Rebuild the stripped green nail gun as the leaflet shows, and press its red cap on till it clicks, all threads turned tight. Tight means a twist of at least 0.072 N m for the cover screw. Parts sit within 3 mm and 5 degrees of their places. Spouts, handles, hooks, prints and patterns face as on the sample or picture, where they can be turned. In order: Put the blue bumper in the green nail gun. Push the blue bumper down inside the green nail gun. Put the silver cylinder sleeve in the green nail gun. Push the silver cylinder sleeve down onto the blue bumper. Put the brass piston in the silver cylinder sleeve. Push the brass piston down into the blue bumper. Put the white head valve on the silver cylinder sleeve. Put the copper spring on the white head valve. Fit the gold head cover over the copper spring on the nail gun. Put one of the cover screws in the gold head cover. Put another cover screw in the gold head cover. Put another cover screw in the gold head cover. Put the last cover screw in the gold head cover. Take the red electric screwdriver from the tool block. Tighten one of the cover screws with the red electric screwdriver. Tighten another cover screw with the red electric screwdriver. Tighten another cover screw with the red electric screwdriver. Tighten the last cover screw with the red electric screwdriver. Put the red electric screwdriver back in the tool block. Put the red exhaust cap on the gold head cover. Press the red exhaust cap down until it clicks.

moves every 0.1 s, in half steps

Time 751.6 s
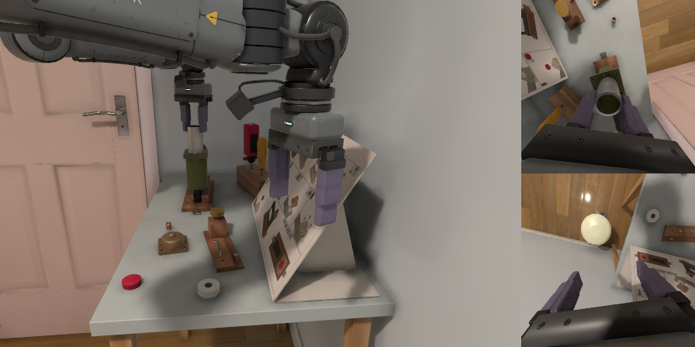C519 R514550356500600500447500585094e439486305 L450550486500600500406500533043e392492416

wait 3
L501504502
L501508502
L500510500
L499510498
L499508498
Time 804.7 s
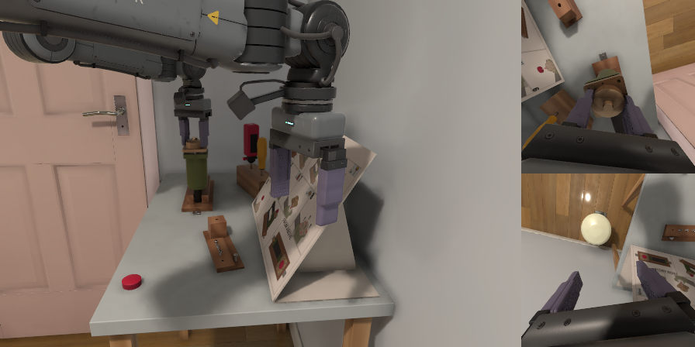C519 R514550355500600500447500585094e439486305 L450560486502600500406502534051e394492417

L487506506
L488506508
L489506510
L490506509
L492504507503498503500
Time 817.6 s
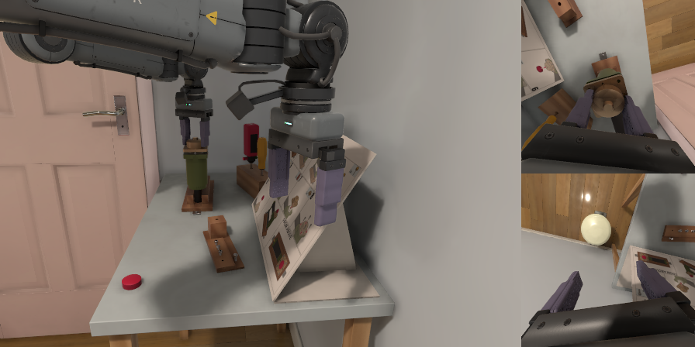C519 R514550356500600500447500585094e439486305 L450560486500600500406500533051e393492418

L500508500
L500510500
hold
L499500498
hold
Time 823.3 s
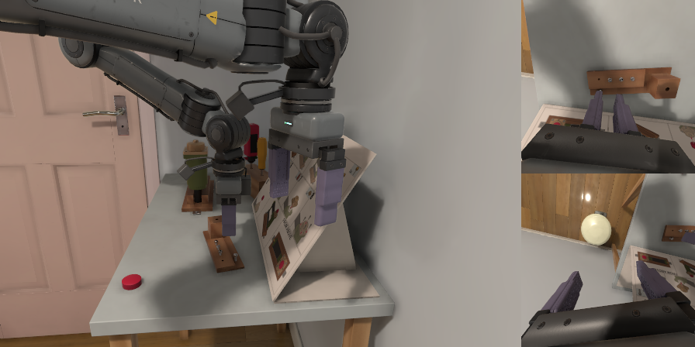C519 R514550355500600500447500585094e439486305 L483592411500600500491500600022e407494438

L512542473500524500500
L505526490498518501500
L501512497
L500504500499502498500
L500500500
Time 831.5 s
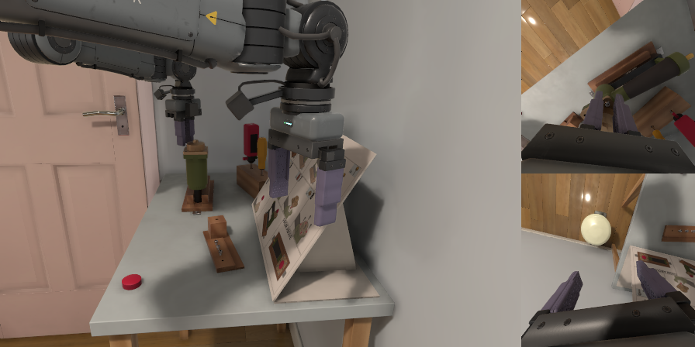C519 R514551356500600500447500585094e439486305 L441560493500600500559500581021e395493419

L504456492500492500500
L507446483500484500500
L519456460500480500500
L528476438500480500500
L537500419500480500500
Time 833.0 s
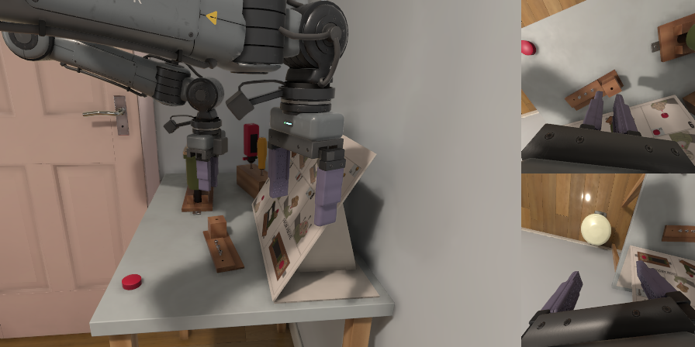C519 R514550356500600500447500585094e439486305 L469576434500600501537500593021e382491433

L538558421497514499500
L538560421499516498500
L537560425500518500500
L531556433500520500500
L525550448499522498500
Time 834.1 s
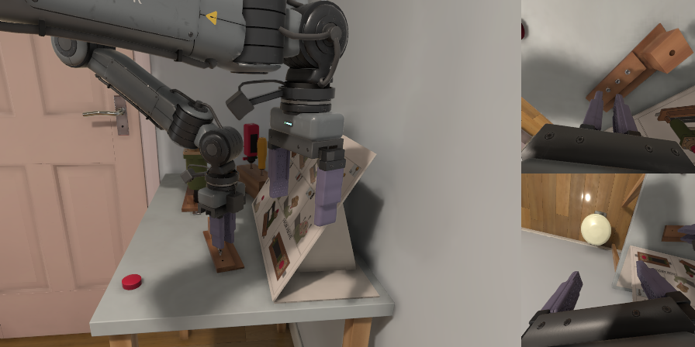C519 R514551356500600500447500585094e439486305 L479597411500600500560500580021e406494433

hold
L500506500
L499512498
L499520498
L498526501
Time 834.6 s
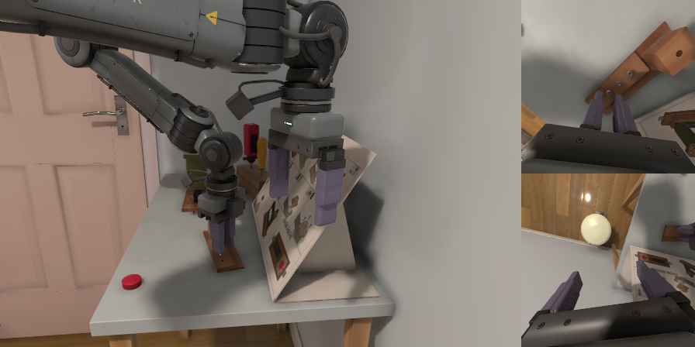C519 R514550356500600500447500585094e439486305 L479600410500600500559500580021e408494433

L500522500
L500514500
hold
hold
L500500500500500500479
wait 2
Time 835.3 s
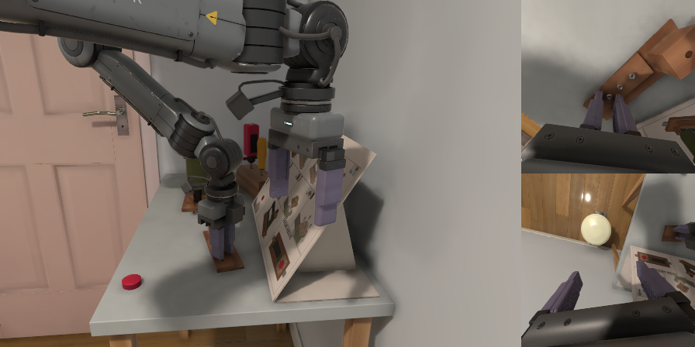C519 R514551355500600500447500585094e439486305 L479603410500600500559500580021e410494432

hold
hold
hold
hold
hold
L500488500
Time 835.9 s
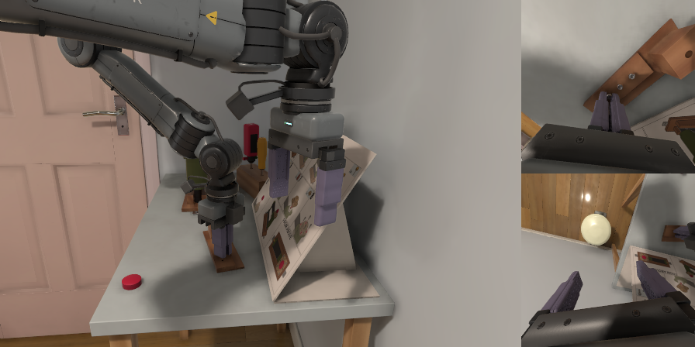C519 R514550356500600500447500585094e439486305 L479603410500600500559500580008e410494432

L499472503
L496452514
L492432528
L484426549
L480428567
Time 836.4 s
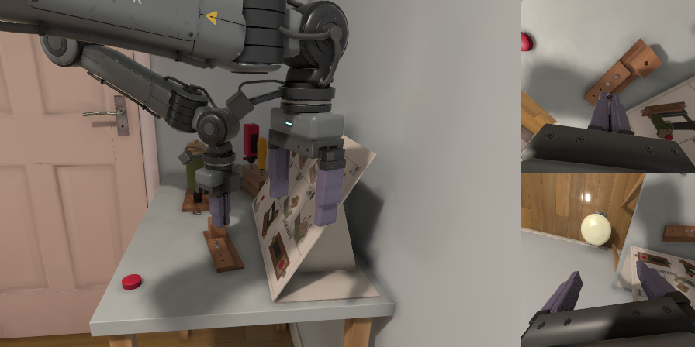C519 R514550355500600500447500585094e439486305 L477586419500600500559500580008e398494436

L477432579
L474438584
L476442588
L474446590
L475450592
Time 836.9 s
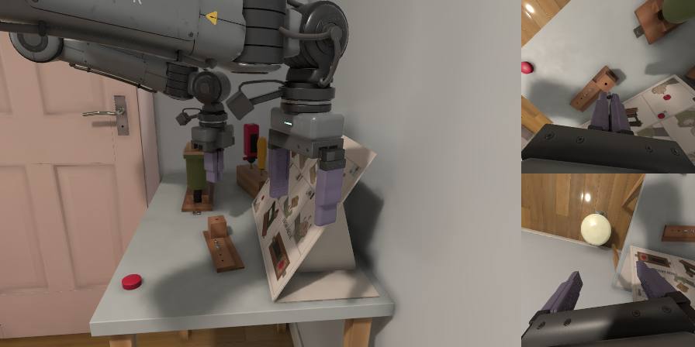C519 R514550356500600500447500585094e439486305 L470569443500600500560500580008e385492434

L473454593
L474454595
L472458595
L472462595
L475466592
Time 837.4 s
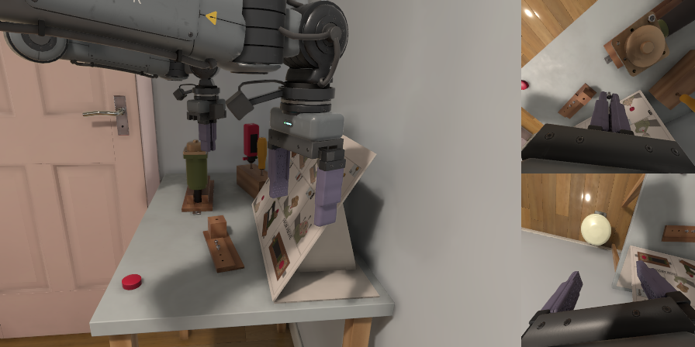C519 R514551355500600500447500585094e439486305 L463559466500600499560500580008e389492421

L481478578
L485490559
L490504535
L496512514
hold
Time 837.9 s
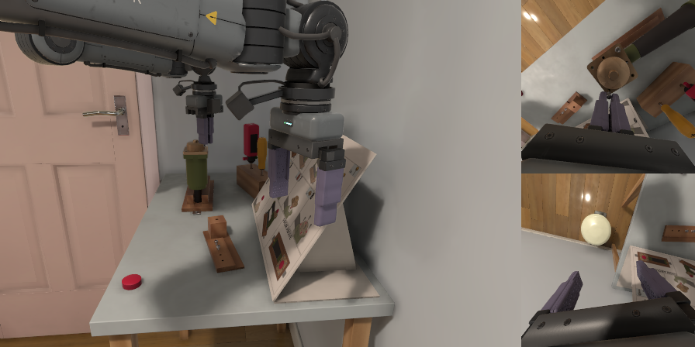C519 R514551356500600500447500585094e439486305 L459557480500600500559500580008e396493421

L502502499
hold
hold
L500502500
L500504500
L500508500
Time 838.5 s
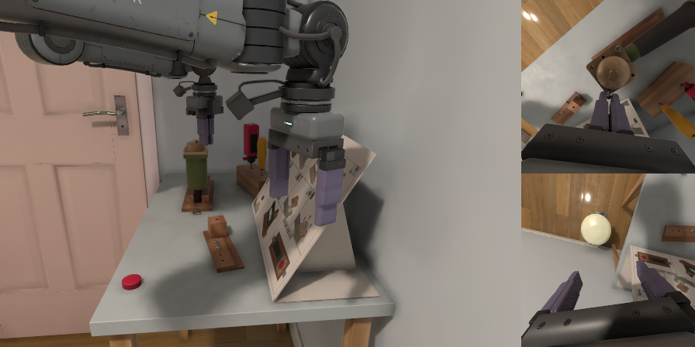C519 R514550356500600500447500585094e439486305 L459558480500600500559500580008e395493422

L500510500
L500510500
L500510500
L500510500
L500510500
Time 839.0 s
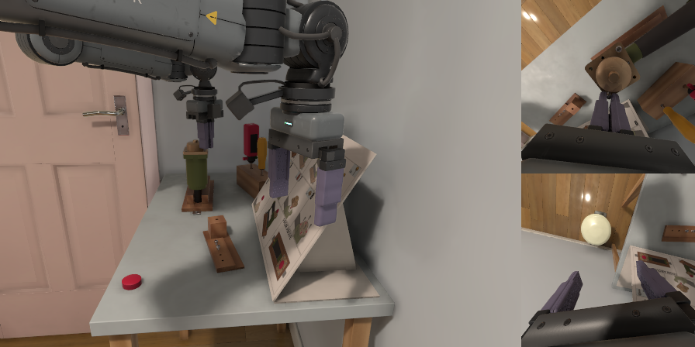C519 R514550356500600500447500585094e439486305 L459560480500600500559500580008e394493424

L500510500
hold
L500502500
L500502500
L502502499500500500513
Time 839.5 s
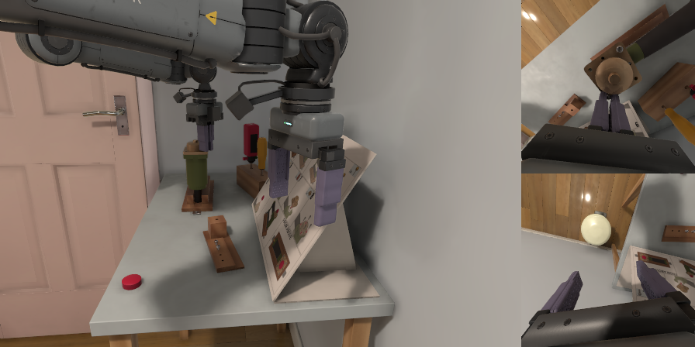C519 R514551355500600500447500585094e439486305 L459562480500600500559500580008e393493425

L502500499
hold
hold
hold
L500500500
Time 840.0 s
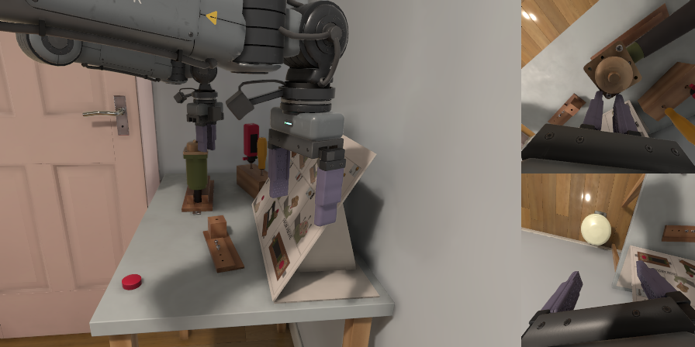C519 R514550356500600500447500585094e439486305 L459562480500600500559500580021e393493425

hold
hold
L500488500
L499478498
L502474493500496500500
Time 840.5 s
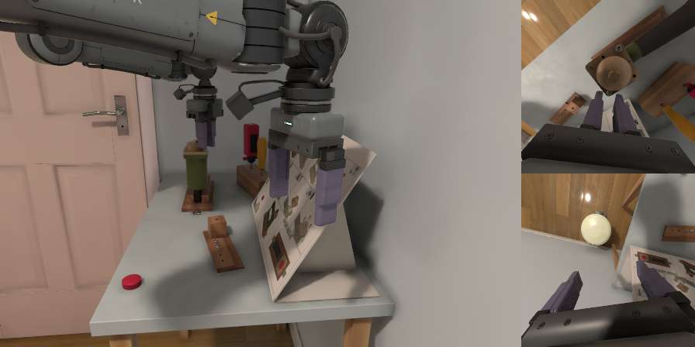C519 R514551356500600500447500585094e439486305 L459559480500600500559500581021e394493423

L505476482500494500500
L512492460500494500500
L518512439500492500500
L522528424500492500500
L523540415500492500500
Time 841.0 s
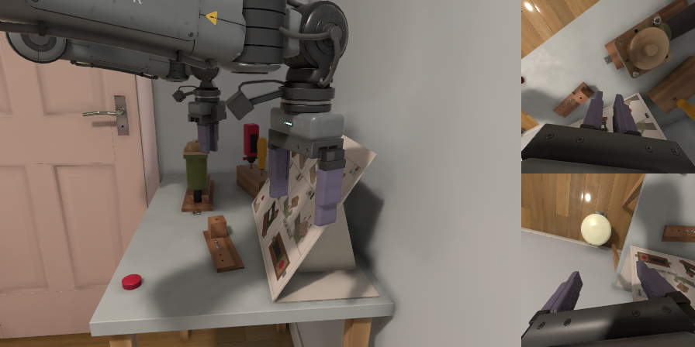C519 R514551356500600500447500585094e439486305 L464561464500600500553500585021e388492422

L524548412500492500500
L524552412500492500500
L527554416499492498500e498500534
L526554416499492498500
L524554417499492498500
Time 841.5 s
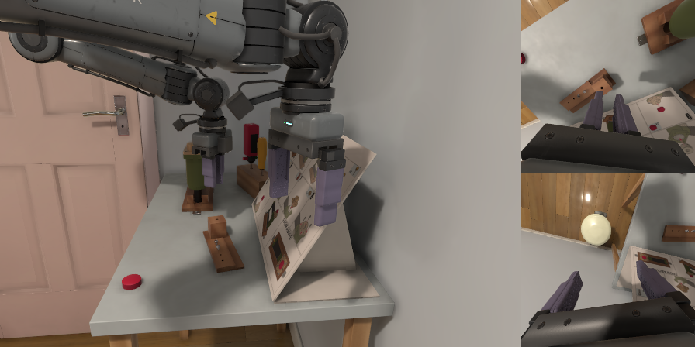C519 R514550355500600500447500585094e439486305 L471576440500600501546499589021e385492434

L522558419500492500500
L524560419498492501500
L525558421497492499500
L520556433499492498500
L514550447500494500500
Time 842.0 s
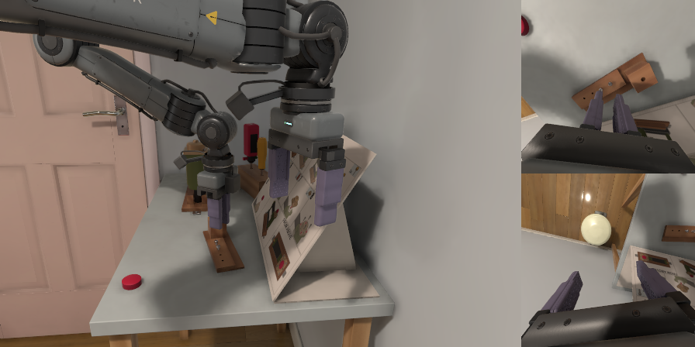C519 R514550355500600500447500585094e439486305 L476591421500600500540500592021e397494434

L509538468500494500500
L504524486
L501512497
hold
hold
hold
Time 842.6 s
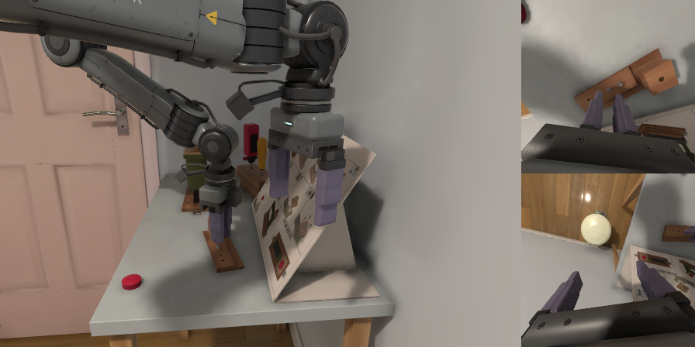C519 R514550356500600500447500585094e439486305 L478597417500600500537500593021e402494431

L498512501
L500524500
L501528497
L502524499
L500514500
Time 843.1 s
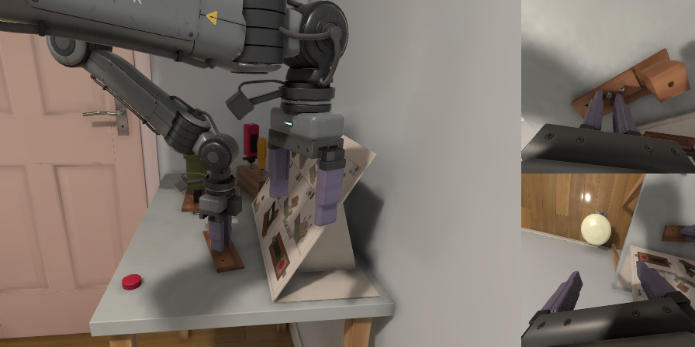C519 R514550356500600500447500585094e439486305 L477602416500600500537500593021e406494431

hold
L498500501500498500500
L500500500500498500479
L500500500
hold
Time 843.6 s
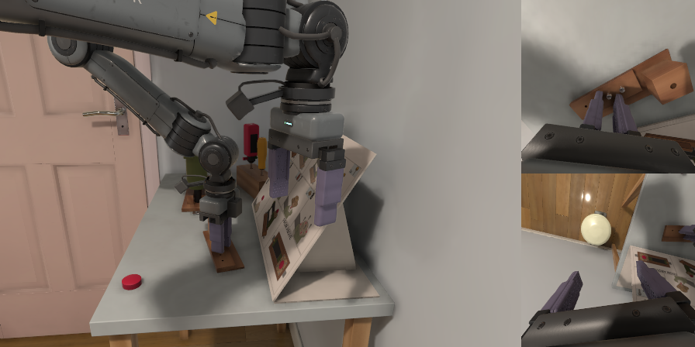C519 R514551356500600500447500585094e439486305 L478603416500600500536500593021e406494430

hold
hold
hold
hold
hold
L500488500
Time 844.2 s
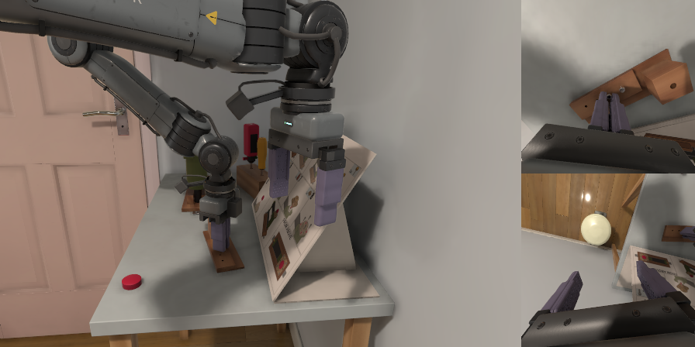C519 R514550356500600500447500585094e439486305 L477603416500600500536500593008e406494430

L499472503500498500500
L498452513500486500500
L494434527500474500500
L487426546500468500500
L483424564500464500500
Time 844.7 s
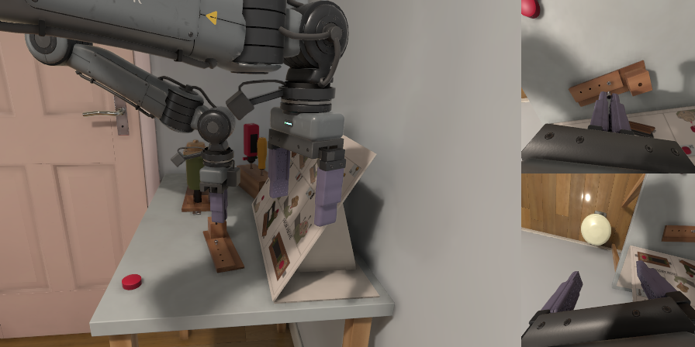C519 R514551355500600500447500585094e439486305 L475586424500600500517500599008e395494431

L481428578500462500500
L478434583501464502500
L477438585501464502500
L479440586500464500500
L478444587500464500500
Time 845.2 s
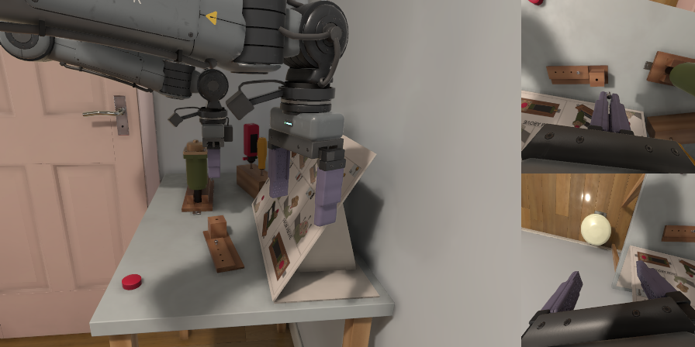C519 R514551356500600500447500585094e439486305 L469568448500600499482501598008e384492426

L476448590503464501500
L475452592503464501500
L476454594500464500500
L476458594500464500500
L476462596500464500500
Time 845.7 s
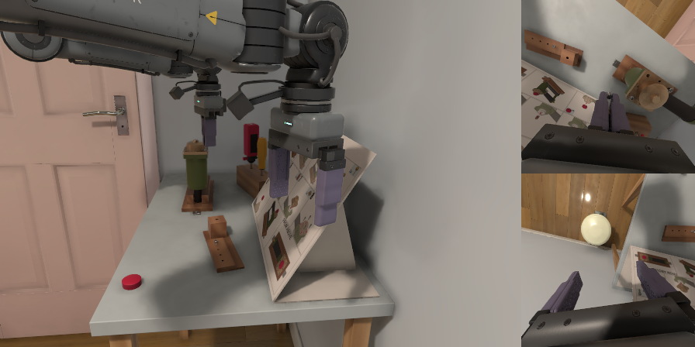C519 R514550355500600500447500585094e439486305 L462555474500600500449501586008e389492419

L475470598501464502500
L476482596501464502500
L480500580502464499500
L487516557502466499500
L493526530501474502500
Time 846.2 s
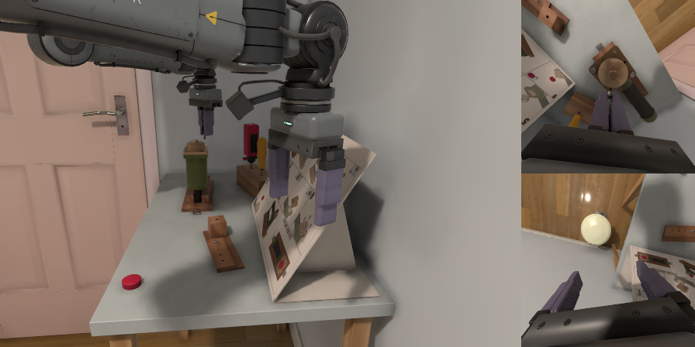C519 R514550356500600500447500585094e439486305 L457554494500600500425501566008e399494424

L497526511501482502500
L498516501
L499506498502498499500
L500500500
hold
hold
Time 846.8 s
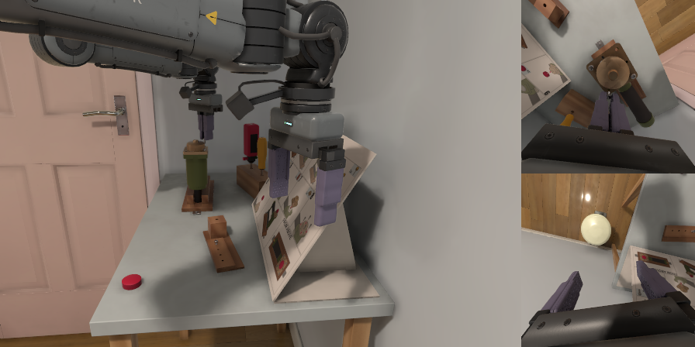C519 R514551356500600500447500585094e439486305 L457557495500600501420500560008e399494425

L500504500
L500508500
L502510499
L502510499
L500510500
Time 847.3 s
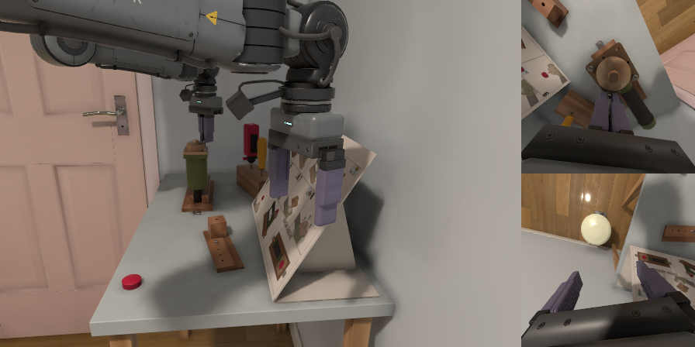C519 R514551356500600500447500585094e439486305 L457559495500600500420500560008e400494426

L500510500
L500510500
L500508500
L500506500
L500504500
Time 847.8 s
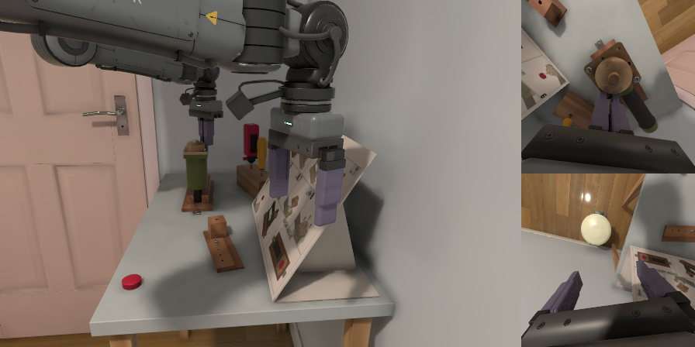C519 R514551356500600500447500585094e439486305 L457562495500600500420500560008e400494425

hold
L500502500500500500513
hold
hold
hold
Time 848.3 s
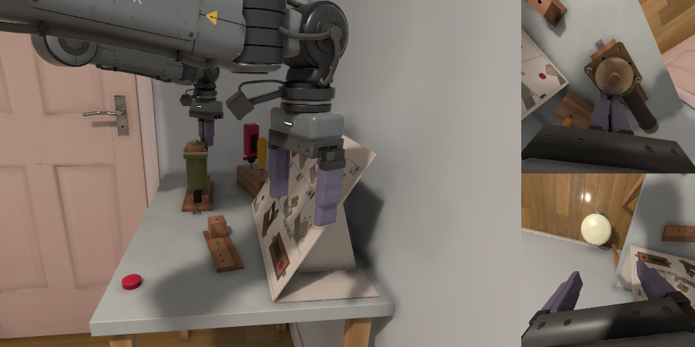C519 R514550355500600500447500585094e439486305 L457562495500600500420500560008e400494425

hold
hold
hold
hold
hold
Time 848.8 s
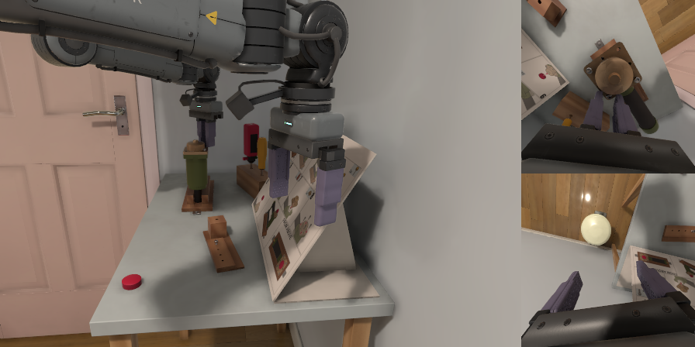C519 R514550356500600500447500585094e439486305 L457562495500600500420500560021e400494425

hold
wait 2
L500488500
L500474500
L501462491
L505456477
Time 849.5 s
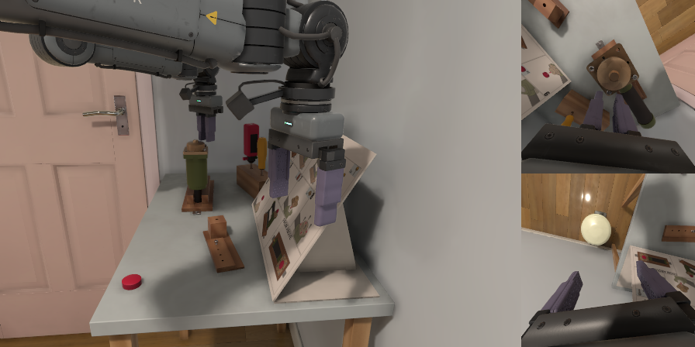C519 R514551356500600500447500585094e439486305 L457557495500600501420500560021e399494425

L511466448
L515482424
L518502406
L521516401
L521524401
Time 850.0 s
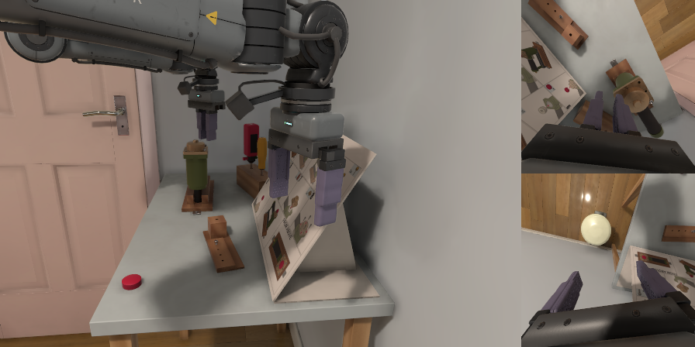C519 R514551355500600500447500585094e439486305 L461554473500600501420499560021e388492421

L521532401
L519538403
L521542407
L521548409
L520554412
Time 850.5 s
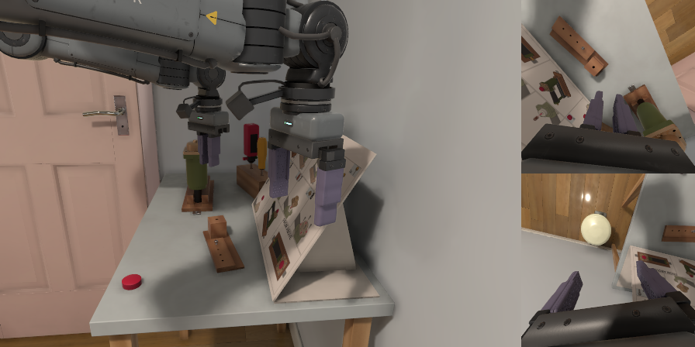C519 R514551356500600500447500585094e439486305 L467565447499600501420499560021e382491424

L519560416
L519564421
L516570426497500499500
L513578437
L510578453
